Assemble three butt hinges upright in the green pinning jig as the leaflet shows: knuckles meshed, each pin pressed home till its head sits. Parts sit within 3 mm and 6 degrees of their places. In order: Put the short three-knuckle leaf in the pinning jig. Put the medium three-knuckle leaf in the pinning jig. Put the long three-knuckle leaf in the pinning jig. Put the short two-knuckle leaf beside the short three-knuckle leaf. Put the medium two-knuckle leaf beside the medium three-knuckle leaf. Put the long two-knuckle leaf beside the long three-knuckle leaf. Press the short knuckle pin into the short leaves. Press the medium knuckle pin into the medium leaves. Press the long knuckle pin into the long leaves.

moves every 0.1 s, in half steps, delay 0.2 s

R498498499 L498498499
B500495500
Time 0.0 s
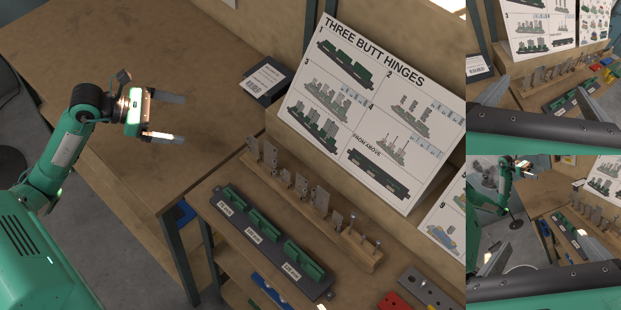C556 R513730315460538584591504542110e519787222 L461745436593537503505496400110e356800421

B499482500
B499466500
B499455499
B499451499
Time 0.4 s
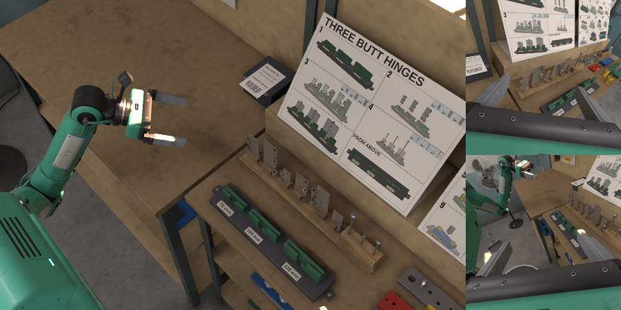C556 R515730313460538583591504542110e520787219 L463746434593536503505496400110e358800419

R500500497 B499456500
B499468500
B499485500
hold
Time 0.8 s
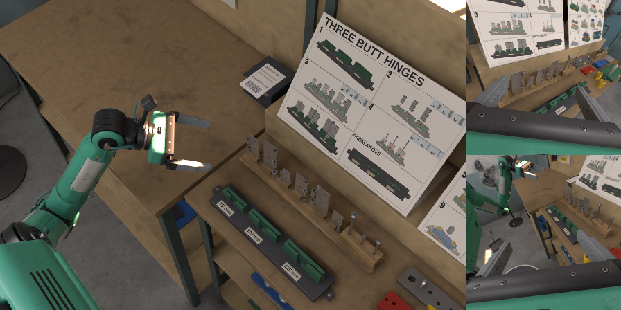C556 R529731295460537584591504542110e532787204 L477745416593537503504497400110e371800404

hold
hold
hold
hold
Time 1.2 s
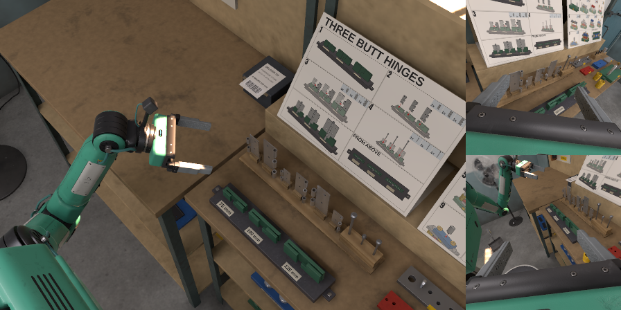C556 R529730295460538583591504542110e535787201 L477746416593537503505496400110e373800400

hold
hold
L508504494499496502460
L526508485499492504460
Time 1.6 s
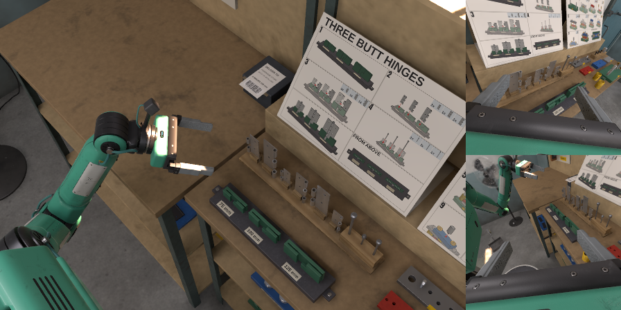C556 R529731294460538584591504542110e535787201 L478745415593537503504497400110e373800400

L546516473498486506460
L562524466498480509464e570510501
L576528459497478510500e592514496
L581530456495476512500e605512489
